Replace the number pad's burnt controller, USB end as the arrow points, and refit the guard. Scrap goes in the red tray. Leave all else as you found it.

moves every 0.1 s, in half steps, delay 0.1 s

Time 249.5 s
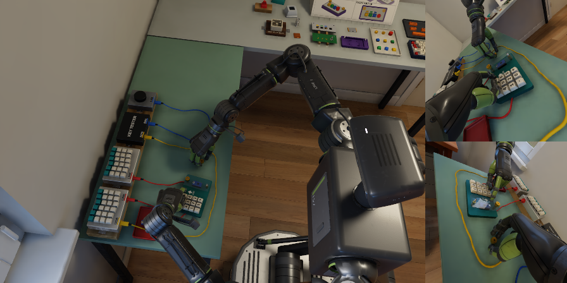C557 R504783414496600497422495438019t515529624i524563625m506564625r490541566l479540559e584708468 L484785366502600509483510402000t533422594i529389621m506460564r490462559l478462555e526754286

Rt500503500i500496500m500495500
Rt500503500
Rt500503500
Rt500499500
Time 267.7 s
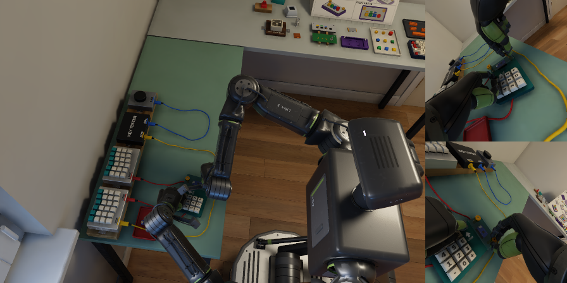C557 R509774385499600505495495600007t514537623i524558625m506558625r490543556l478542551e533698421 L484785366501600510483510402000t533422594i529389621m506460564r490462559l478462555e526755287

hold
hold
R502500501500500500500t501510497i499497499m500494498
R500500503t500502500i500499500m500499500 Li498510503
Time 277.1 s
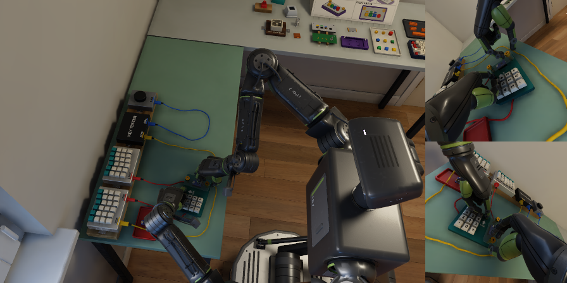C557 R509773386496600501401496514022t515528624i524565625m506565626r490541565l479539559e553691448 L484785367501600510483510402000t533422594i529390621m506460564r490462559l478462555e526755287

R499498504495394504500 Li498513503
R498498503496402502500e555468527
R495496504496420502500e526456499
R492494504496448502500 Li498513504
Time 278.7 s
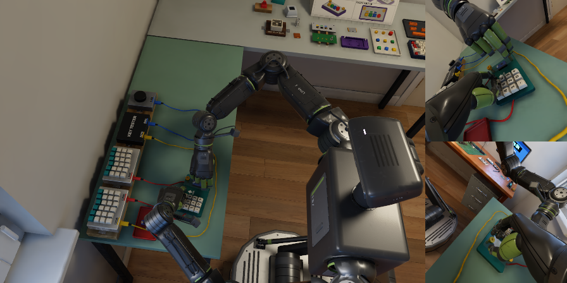C557 R509773387500600495507495400022t515528624i524565625m506565626r490540566l478539560e562708459 L484785367501600510483510402000t533422594i529391622m506460564r490462559l478462555e526755287

R498500496499380502500e414514424
R498502499499380502500
R498506499500380503500e426492408 Li498512504e503500507
R501508498500382503500e438486411
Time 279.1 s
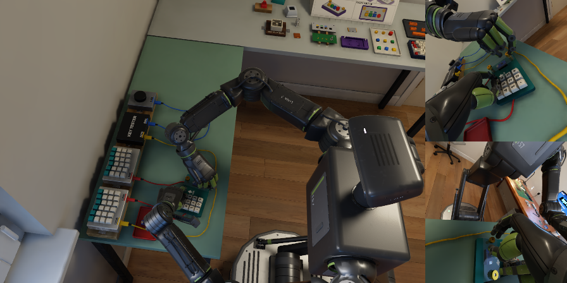C557 R508773386504600495582494443022t515528624i524565625m506565626r490540566l478539560e545712443 L484785367502600510483510402000t533422594i530391622m506460564r490462559l478462555e526754287

R500504500500382503500i500498500m500498500e452484419
R499504502502412501500t500504500i500495500m500494500 Li498512503
R499502504503458502500i500494500 Li497513503
Rt500504500m500495500 Li498512503
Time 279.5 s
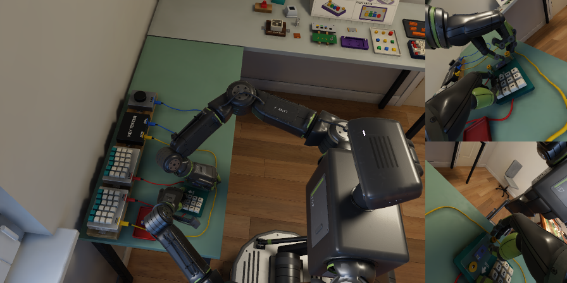C557 R508774385506600499599494510017t515530624i524562626m506562626r490540566l478539560e534710427 L484785366502600510483510402000t533422594i529389621m506460564r490462559l478462555e526756287

Rt500504500m500499499 Li498514504
Rt500501500m500498499
Rt500506498i499496499m500495498r500500498l501500499
R500500503501532498500t501511496i498493498m500492497r500500497l501500497
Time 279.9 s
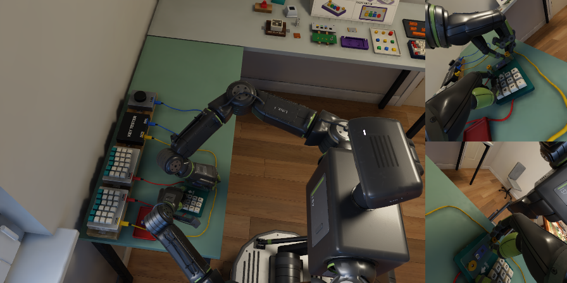C557 R508774386505600500599495512010t515535624i524559626m506560626r490540566l478539560e534710427 L484785367502600510483510402000t533422594i529390621m506460564r490462559l478462555e526755287

R499500504501578498500t501513495i498492497m500491496r500500497e525506545
R499500504500608500500r500500497l501500497
R501498506500618500500t501512496i498491497m499490496r500500497l501501497e556502584 Le499500504
R501498506501620498500r500500497
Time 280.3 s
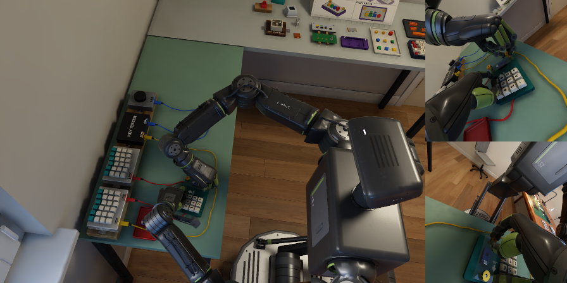C557 R508774386504600498589495455007t515537623i524558625m507559625r490540562l479539556e538711435 L484785367501600510483510402000t533422594i529390621m506460564r490462559l478462555e526755287

R500498503501620498500r500500497l500500498e578492587 Le501502506
R500498503501620498500r500501497l500500498
R500498503500620500500m500492496l500500498e589478571 Li498514505
R499498502500606500500
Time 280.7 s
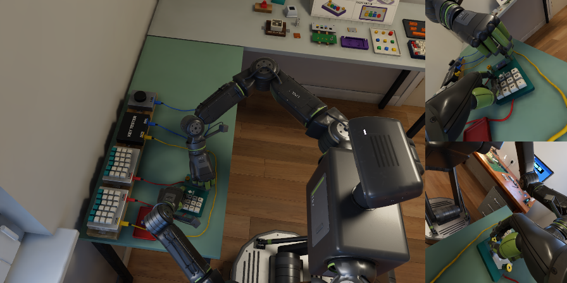C557 R509775386502600496521496402006t515537623i524558626m506558625r490540559l479540553e554710453 L484785367501600510483510402000t533422594i529390621m506460564r490462559l478462555e526755287

R499496502499584502500t501511496m500492497r500501498l500501499
R499498502500570500500
R499498502500566500500 Li499512504
R499498502500558500500t500510497i499493497m500493497r499501499l500501499
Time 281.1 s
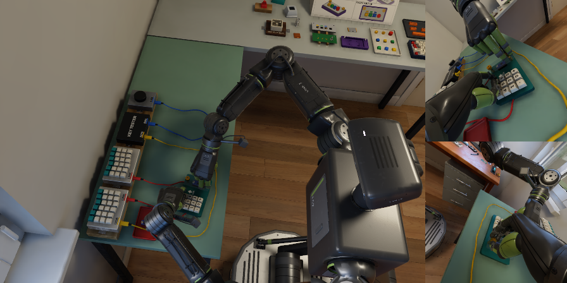C557 R509775386499600496461496408006t516537623i524558626m506558625r490541557l479541552e567704461 L484785367501600510483510402000t533422594i528390622m506460564r490462559l478462555e526756287

R500498500498550499500t500509497m500494497e509472501 Li499513504
R501498498498546499500t500508497r499501499l500501499e508502506
R503500500500546500500t500507498i499496499m499496498r500501499e510528510 Li499514503
R503498500501548498500t500505498i499497499
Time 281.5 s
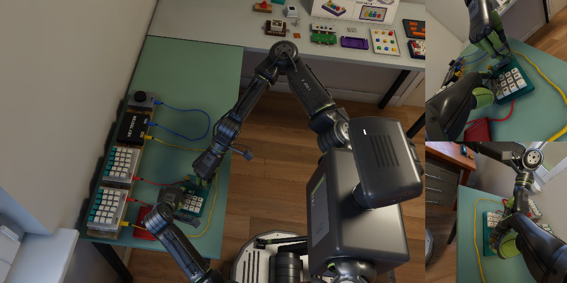C557 R509775386497600496429495429007t515536623i524557625m506558625r490542556l478542551e569699462 L484785367501600510483510402000t533422594i529390622m506460564r490462559l478462555e526755287

R503500500501558498500t501508498i499496499m500495498r500501500 Li499511503
R503500500501568498500m500494497 Li499512503
R501500498503574500500t501511497i498493498m500492497
R501502498504586498500t501512496i498492497m500491496
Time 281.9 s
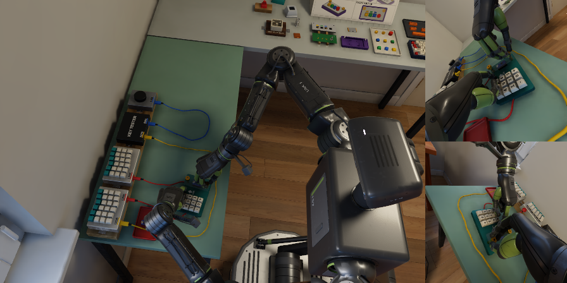C557 R509774386495600499403495475007t515536623i524557625m506558625r490543556l478542551e566707461 L484785367501600510483510402000t533422594i529390621m506460564r490462559l478462555e526755287

R501502498502604497500t501510496i498493497m500492496e409514438 Li498513504
R500502500504616498500t501508497i499494498m500494497 Li498514504
R498502499504620498500i499495498e398518402 Le499500504
R498502499504618498500t501510497e412502396 Li498514505
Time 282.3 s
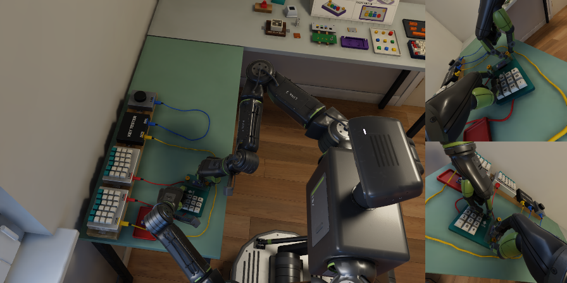C557 R509774386495600501410495544007t515536623i524557625m507558625r490543556l478542551e551710450 L484785367502600510483510402000t533422594i529390621m506460564r490462559l478462555e526755287

R500502500505618496500t501514495i498494498m499493497e427464396 Li498515505
R500502500505620496500e443434398 Li498514505
R500500500505620496500t502514495e459426399
R499498502502586497500e481440434
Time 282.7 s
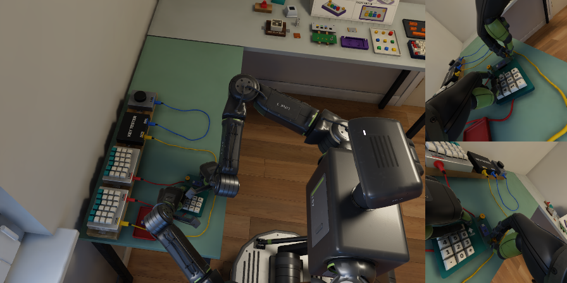C557 R509774385498600505477495597006t515536623i524557625m506558625r490543556l478542551e535704428 L484785367502600510483510402000t533422594i529390621m506460564r490462559l478462555e526755286

R500500503500538500500i499492497
Rt501512496i499493497 Li498514504
Rt501508498i499495498m500494498
Rm500495498
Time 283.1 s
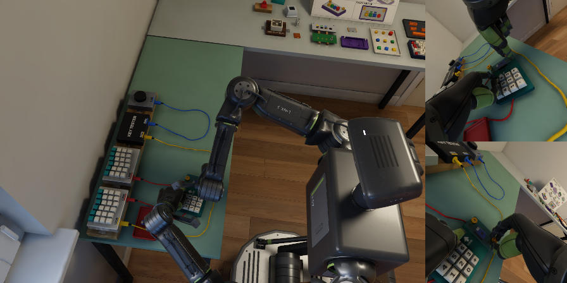C557 R509774385500600505505495600006t515536623i524557625m506558625r490543556l478542551e533697420 L484785367502600510483510402000t533422594i529390621m506460564r490462559l478462555e526755286

Rt500504499i499498500m500498499 Li498514504
Rt500500499i500501500m500501500
Rt500498500i500502500m500503500
Rt500496500i500504500m500504500
Ri500504500m500504500
Rt500497500
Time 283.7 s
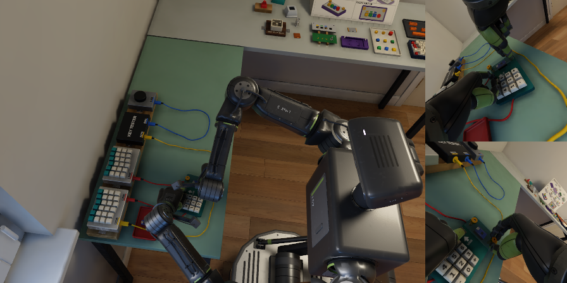C557 R509774385500600505504495600011t515534623i524559625m506560625r490543556l478542551e532697420 L484785367502600510483510402000t533422594i529390621m506460564r490462559l478462555e526755286

hold
R500498503500498500500t500498500
R500496503500464500500t500498500
R502494504497418500500t500499500i500502500m500501500r500499501l500499501
